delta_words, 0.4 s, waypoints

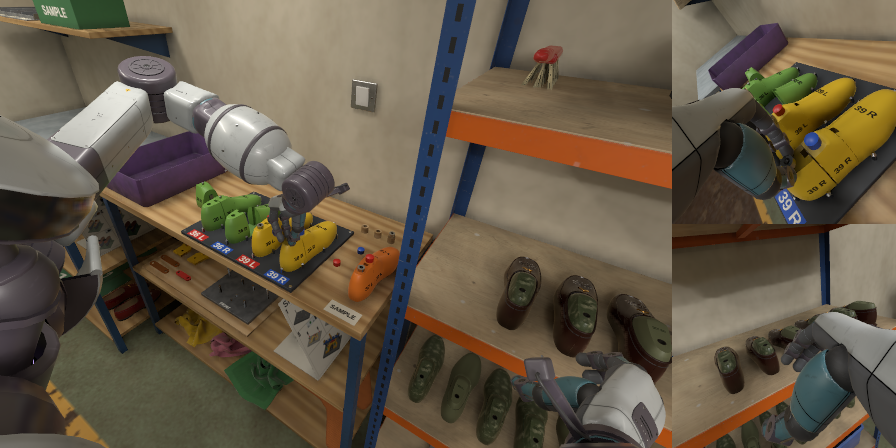R 325 432 273, 2 72 70, 97 -19 17, 80, tips 21 8 153, 30 108 155, 6 108 154. L -106 548 733, -3 100 5, 63 6 -78, 11, tips 22 -42 153, 30 -75 155, 6 -70 153. Base. Camera 1514, 2 57 82, 100 -4 0

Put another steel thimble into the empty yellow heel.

R left 1 away 1 open 1t500500500i500500500m500500500 L open 5t500503500i500497500m500497500 B500500500
